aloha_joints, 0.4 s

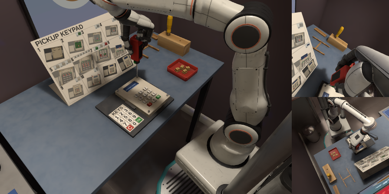R joints -26 11 83 -75 119 67, 570 102 1061, 2 2 -100, 13 -99 -2, 35, tips 14 37 175, 34 90 178, 10 96 178, -14 61 80, -31 59 72. Torso joints 380. Base. Camera -52 531 1542, 54 -43 -73, -61 -79 1
[-0.449, 0.191, 1.442, -1.307, 2.080, 1.172, 0.26, 0.014, 0.037, 0.175, 0.034, 0.090, 0.178, 0.010, 0.096, 0.178, -0.014, 0.061, 0.080, -0.031, 0.059, 0.072, 0.380, 0.000, 0.000, 0.000]

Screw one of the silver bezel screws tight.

[-0.452, 0.156, 1.475, -1.280, 2.007, 1.121, 0.15, 0.035, 0.076, 0.162, 0.031, 0.073, 0.172, 0.008, 0.074, 0.169, -0.014, 0.061, 0.080, -0.030, 0.059, 0.073, 0.380, 0.000, 0.000, 0.000]
